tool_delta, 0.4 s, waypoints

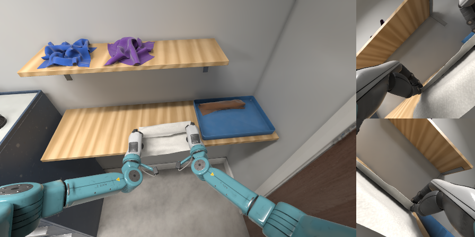R 48 590 468, -9 64 76, -7 -77 64, 0, tips 13 45 123, 22 49 125, 2 49 126. L -171 590 431, -8 64 76, 7 77 -64, 0, tips 12 -43 124, 22 -47 124, 4 -50 127. Base. Camera 613, 0 74 67, 100 0 0

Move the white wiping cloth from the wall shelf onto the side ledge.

R499504497500500500543t503470501i499528500m502528499 L498495497500500500540t504525500i499472502m500477499 B500500500
